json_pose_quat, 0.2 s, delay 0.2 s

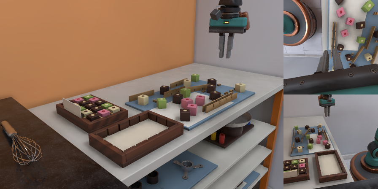R 535 93 209, 0 1 -100, 85 52 0, 12. Camera -91 720 371, 85 -41 -34, -45 -89 -3
{"arm": {"position": [0.535, 0.093, 0.209], "rotation": [0.005, -0.490, -0.872, -0.004], "gripper": 0.012}}

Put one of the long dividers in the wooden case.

{"arm": {"position": [0.557, 0.026, 0.154], "rotation": [0.000, -0.606, -0.796, -0.003]}}
